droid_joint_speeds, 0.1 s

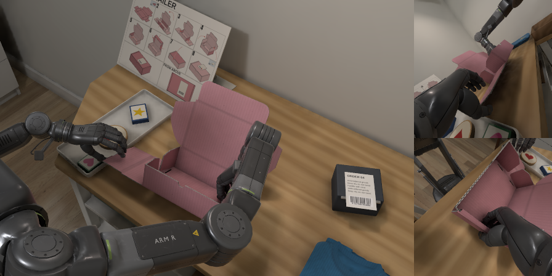R joints 67 25 -69 53 85 -96 -73, 498 -221 50, -18 -43 -89, -27 89 -37, 6, tips 15 45 123, 21 66 124, 4 67 123, -12 65 121, -27 65 109. L joints -10 30 -5 114 85 -44 -58, 384 147 60, 36 -47 -81, -50 64 -59, 49, tips 15 -14 124, 21 -79 126, 4 -79 125, -13 -80 122, -27 -82 109. Torso joints 333. Base. Camera -38 -626 1047, 49 46 -74, 68 -73 -1

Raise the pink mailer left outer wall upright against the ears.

[0.00, 0.00, 0.00, 0.00, 0.00, 0.00, 0.00, 1.00, 0.000, 0.000, 0.000, 0.000, 0.000, 0.000, 0.000, 0.000, 0.000, 0.000, 0.000, 0.000, 0.000, 0.000, 0.000, 0.06, -0.07, -0.13, 0.04, -0.22, 0.05, 0.16, 0.49, 0.000, 0.000, 0.000, 0.000, 0.000, 0.000, 0.000, 0.000, 0.000, 0.000, 0.000, 0.000, 0.000, 0.000, 0.000, 0.000, 0.000, 0.000, 0.00]
